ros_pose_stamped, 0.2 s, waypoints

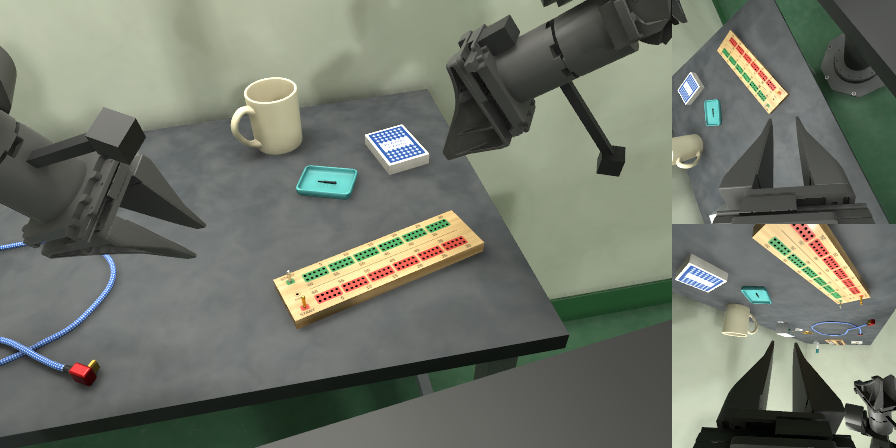R 391 -107 150, 50 63 -59, -78 62 0, 21. L 302 181 191, 5 -54 -84, -82 45 -34, 26. Camera -69 132 502, 73 -16 -67, -28 -96 -8
right_pose: {position: {x: 0.3909, y: -0.1075, z: 0.1504}, orientation: {x: -0.389, y: 0.803, z: 0.196, w: 0.408}}
right_gripper: {position: 0.0215}
left_pose: {position: {x: 0.3023, y: 0.1814, z: 0.1912}, orientation: {x: 0.454, y: -0.844, z: 0.262, w: 0.110}}
left_gripper: {position: 0.0256}

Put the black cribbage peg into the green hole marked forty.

right_pose: {position: {x: 0.4076, y: -0.0973, z: 0.1448}, orientation: {x: -0.398, y: 0.803, z: 0.194, w: 0.399}}
left_pose: {position: {x: 0.3035, y: 0.1736, z: 0.1904}, orientation: {x: 0.410, y: -0.876, z: 0.242, w: 0.075}}
